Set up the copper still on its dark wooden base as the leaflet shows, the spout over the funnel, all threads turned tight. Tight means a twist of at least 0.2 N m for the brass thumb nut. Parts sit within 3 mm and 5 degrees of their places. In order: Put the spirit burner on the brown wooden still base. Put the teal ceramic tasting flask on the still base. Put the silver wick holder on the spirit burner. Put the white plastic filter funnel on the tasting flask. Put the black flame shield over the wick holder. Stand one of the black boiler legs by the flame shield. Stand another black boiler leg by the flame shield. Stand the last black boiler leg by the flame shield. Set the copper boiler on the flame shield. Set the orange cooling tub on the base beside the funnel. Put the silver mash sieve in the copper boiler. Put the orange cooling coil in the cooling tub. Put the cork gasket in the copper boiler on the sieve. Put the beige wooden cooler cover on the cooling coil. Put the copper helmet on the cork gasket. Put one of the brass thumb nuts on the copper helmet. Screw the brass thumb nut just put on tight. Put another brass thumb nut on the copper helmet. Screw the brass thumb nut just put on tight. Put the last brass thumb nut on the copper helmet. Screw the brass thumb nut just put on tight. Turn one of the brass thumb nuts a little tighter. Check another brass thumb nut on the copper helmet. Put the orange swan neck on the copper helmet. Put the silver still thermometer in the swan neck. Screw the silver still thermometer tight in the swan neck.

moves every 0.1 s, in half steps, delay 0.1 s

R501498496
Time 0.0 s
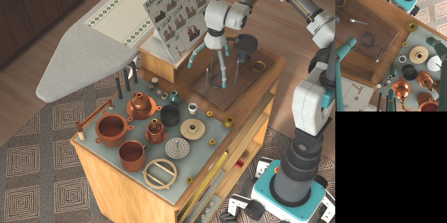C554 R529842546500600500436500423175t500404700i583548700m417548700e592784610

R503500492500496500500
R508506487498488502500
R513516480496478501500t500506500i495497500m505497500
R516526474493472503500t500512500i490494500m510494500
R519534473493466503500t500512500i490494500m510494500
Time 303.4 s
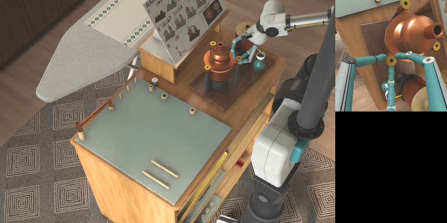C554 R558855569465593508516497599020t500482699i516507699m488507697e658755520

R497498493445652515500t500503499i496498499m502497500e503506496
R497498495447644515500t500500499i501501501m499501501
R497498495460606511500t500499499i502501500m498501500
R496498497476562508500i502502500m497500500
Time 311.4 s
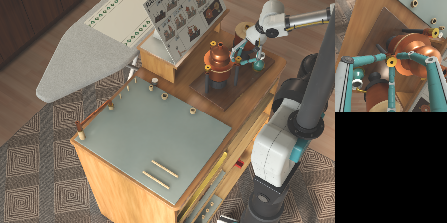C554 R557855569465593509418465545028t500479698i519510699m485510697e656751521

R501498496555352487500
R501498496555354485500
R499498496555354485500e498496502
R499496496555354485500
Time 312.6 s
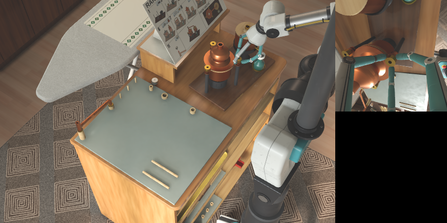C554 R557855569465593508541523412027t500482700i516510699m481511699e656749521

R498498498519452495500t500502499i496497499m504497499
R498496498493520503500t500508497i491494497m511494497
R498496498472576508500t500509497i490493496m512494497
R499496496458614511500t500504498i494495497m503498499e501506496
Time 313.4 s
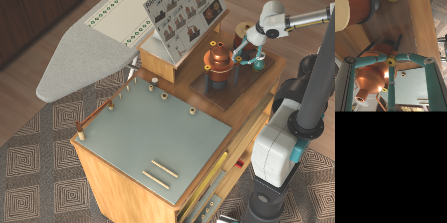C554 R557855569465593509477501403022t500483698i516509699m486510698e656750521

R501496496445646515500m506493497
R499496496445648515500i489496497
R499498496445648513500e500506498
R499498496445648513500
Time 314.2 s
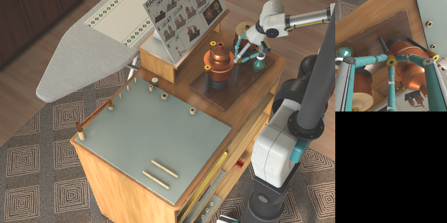C554 R557855569466594509412465533021t500483698i513510699m486509698e656751521

R499500496445648515500
R499498496447648515500e503512492
R499498496447646515500i487491494m510490496
R499498496447646515500
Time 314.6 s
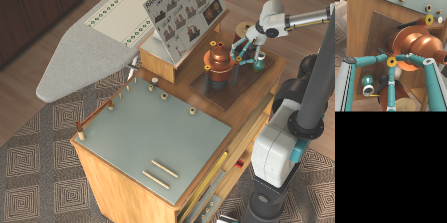C554 R557855569466594509468479592020t500483699i513510699m487508697e657752521

R499498494445646515500e503508496
R499498494445648515500i487491494m508490497
R497498493445648515500t500508497i490493495m505492498e503508496
R497498493447648515500t500502499i496498499m502497500
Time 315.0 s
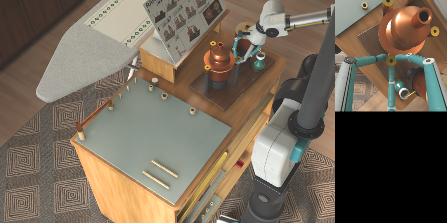C554 R558855569466594509544508589020t500483699i514509699m488509696e657753520

R497500493449640514500t500499500i500501501m499500501
R497500495462604512500t500499500i501501501m499500501
Rt500498500i501501500m498500500e500508498
Rt500497500i502501499m497499500
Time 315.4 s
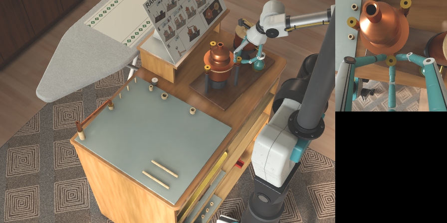C554 R557855569465593509586528543024t500481699i515510700m487512697e657753520

Rt500496500i503502499m496499500
Rm496499500
hold
R501498496502494498500t500499500i502501500
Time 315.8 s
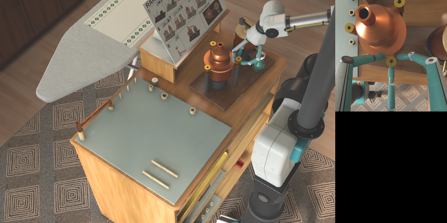C554 R557855569465593509587529540031t500477699i518512699m482511697e657754520

R501496496517456495500t500499500i502501500m499501501
R501496496532414491500i502500500m498501501
R498498498546378490500t500499500m498501501
R500498498551362488500m499501501e500498500
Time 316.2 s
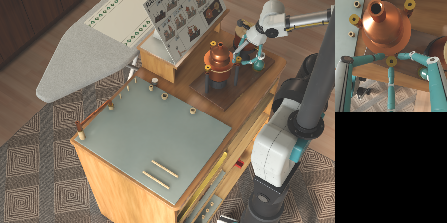C554 R557855569465593509569519570035t500476699i520512699m480512698e657753520

R500498498553356487500
R501498496555354487500m499500501
R501498496555354485500
R501498496555352485500e498496502
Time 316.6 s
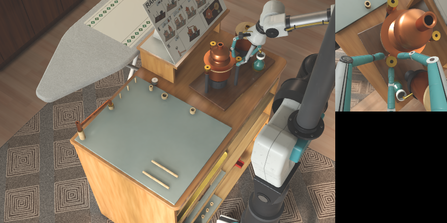C554 R557855569465593509499490600036t500476699i520512699m479512699e657752520

R500496498555352485500
R500496498555352487500
R501498496555352487500
R501498496555352487500e498498502
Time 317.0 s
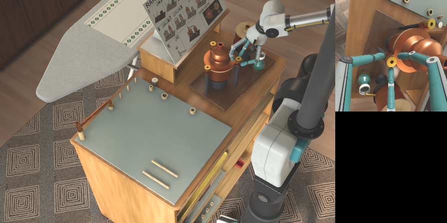C554 R557855569465593508429468562036t500476699i520512699m479512699e657751521

R501498496555354485500
R500498498555354485500
R500496498555354485500
R499496496555352487500e498496502
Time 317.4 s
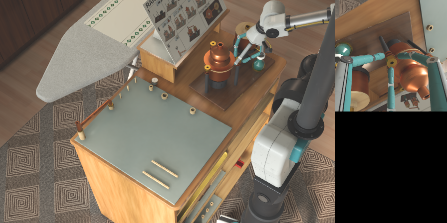C554 R557855569465593509407467483036t500476699i520512699m479512699e656751521

R499498496555352487500
R501498496555352487500
R501498496555352485500e498500500
R500496498555352485500
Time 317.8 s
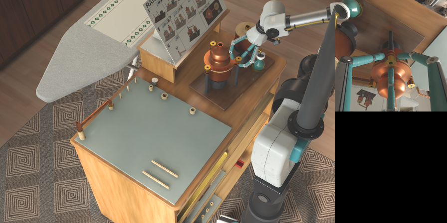C554 R557855569465593508448488415036t500476699i520512699m479512699e656750521

R499498496555352485500
R499498496555354487500t500502500i499499500m502499500
R499498496555354487500t500508500i494496500m507496500
R501498496553360489500t500501500i499499500m502499500e498496500
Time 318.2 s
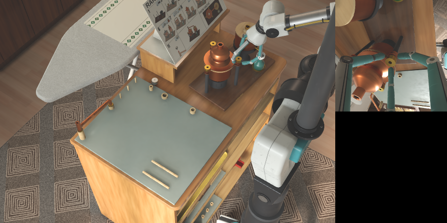C554 R557855569465593508524518405031t500479699i519511699m481511699e656749522

R500496498538400490500t500505499i493496498m507496498
R500496498519452495500t500509497i488493496m512493496
R500496498494520501500t500514496i484490494m516491494
R499496496472574508500t500509497i488492496m512494496
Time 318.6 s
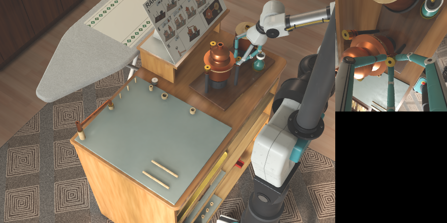C554 R557855569466593509558528424021t500483698i514509698m486508698e656749522

R499496496458614511500m511493496e501506496
R499496496451634514500i488493496
R500498498447642513500i487493496m510491496
R500498498447646513500i486494496
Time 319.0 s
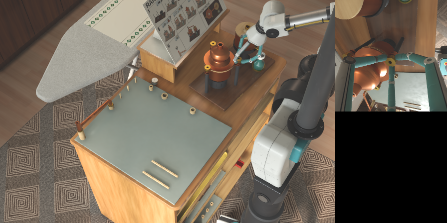C554 R557855569465593509498508400021t500483698i515508698m487509699e656750521

R500498498445646513500e501506496
R501496496447648515500m511489495
R501496496447648515500i486494495m512488494
R501496496445648515500i485494495m512487494
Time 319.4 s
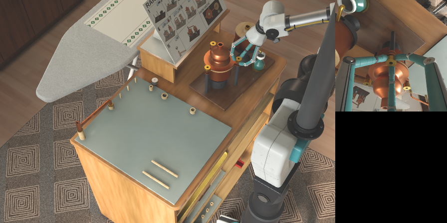C554 R557855569466593509428480433020t500484697i514509699m487510699e656750521

R501496496445646515500t500508499e501508496
R501498496445646515500m512486493
R501498496445648515500
R501498496445648515500
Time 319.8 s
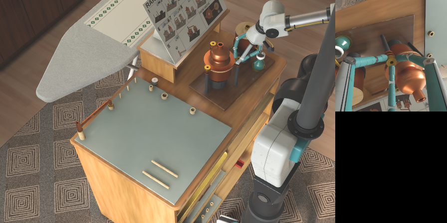C554 R557855569466594509407465511020t500484698i513510699m487510699e656751521

R499498496445648515500e503508496
R499498496447648515500
R501500496447646515500
R501500496447646515500i486491494m510487495
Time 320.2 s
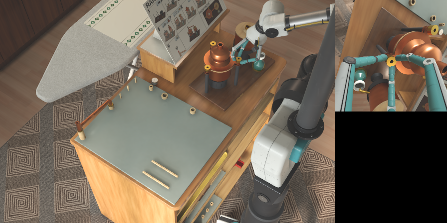C554 R557855569466594509448473581020t500483699i513510699m488509698e657752521

R501500494445646515500e503506496
R499500494445648515500
R499500494445648515500t500510497m508488497
R499498494447648515500t500508497i489494495m505491498e503506496
